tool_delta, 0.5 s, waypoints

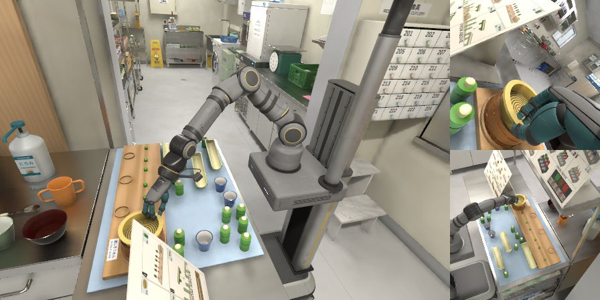R -168 546 479, -8 99 -10, -59 -13 -79, 6, tips 14 28 104, 18 47 105, 3 47 105. Base. Camera 651, 3 54 84, 100 -6 0

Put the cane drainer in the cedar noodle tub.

R500497522500500500494t501518493i499487495m500493496 B500500500
